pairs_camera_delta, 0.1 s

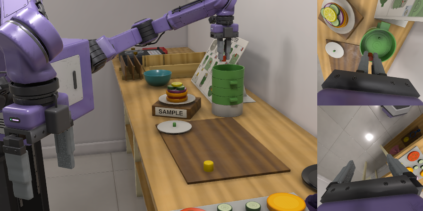R -176 108 639, 3 95 31, 40 -29 87, 94. L 249 -188 1559, 3 95 30, 98 -9 19, 15. Base. Camera 543, -3 -95 -31

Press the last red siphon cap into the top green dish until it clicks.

R: position x=+0 y=+0 z=+0 | L: position x=+15 y=-6 z=+44 rotation rx=+0.5 ry=+0.0 rz=-0.2 grip=-15 | base forward=+0 left=+0 turn_left=+0.0
